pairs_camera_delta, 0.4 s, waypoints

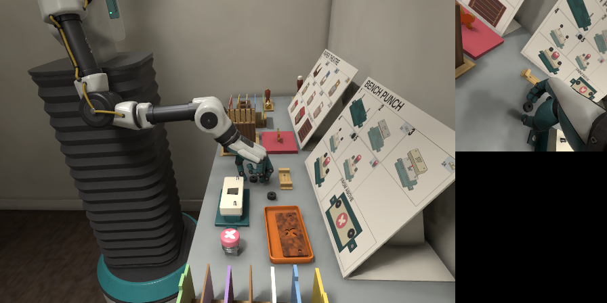R 74 73 797, 7 88 47, 99 -2 -11, 34, tips 15 22 125, 24 72 125, 6 71 125, -10 40 66, -21 39 60. Base. Camera 460, -7 -88 -47

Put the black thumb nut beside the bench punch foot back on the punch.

position x=+0 y=+0 z=+0 grip=-19 thumb thumb_x=+0 thumb_y=+10 thumb_z=+0 index index_x=+0 index_y=-11 index_z=+1 middle middle_x=+0 middle_y=-11 middle_z=+0 ring ring_x=+0 ring_y=+0 ring_z=+0 little little_x=+0 little_y=+0 little_z=+0 | base forward=+0 left=+0 turn_left=+0.0
